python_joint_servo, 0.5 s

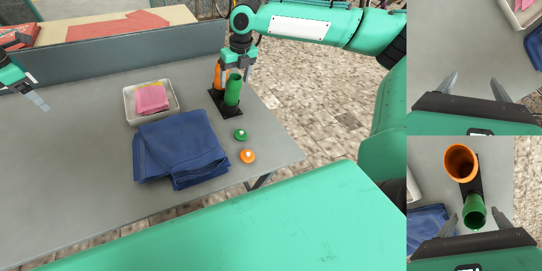R joints 101 53 -99 103 96 -89 48, 583 -297 148, 0 -2 -100, 2 -100 2, 82. L joints 97 51 -89 90 95 -96 -12, 638 330 185, -1 -1 -100, -78 -62 1, 81. Torso joints 560. Base. Camera 124 -23 540, 55 -18 -82, -32 -95 0
right.servo_j([1.769, 0.931, -1.733, 1.794, 1.674, -1.554, 0.835])
right.gripper.move(0.082)
left.servo_j([1.692, 0.888, -1.552, 1.564, 1.654, -1.680, -0.216])
left.gripper.move(0.081)
torso.move(0.560)
base.move(0.000, 0.000, 0.000)

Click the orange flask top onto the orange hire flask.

right.servo_j([1.830, 0.925, -1.715, 1.775, 1.732, -1.611, 0.828])
